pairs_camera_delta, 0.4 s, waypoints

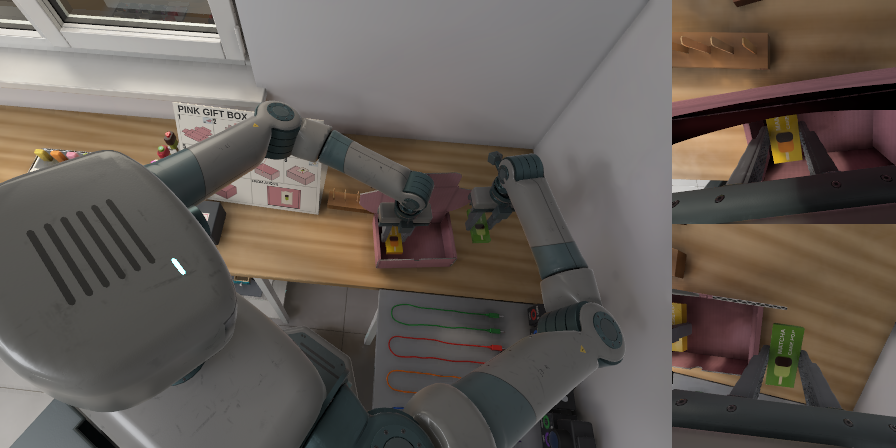R 389 2 1026, 1 43 90, 100 -3 0, 45. L 166 37 1088, -5 43 90, 100 0 6, 45. Base. Camera 1056, 0 -43 -90

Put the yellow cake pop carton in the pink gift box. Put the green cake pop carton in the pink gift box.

R: position x=+0 y=+0 z=+0 grip=-1 | L: position x=-1 y=+16 z=+33 grip=-2 | base forward=+0 left=+0 turn_left=+0.0
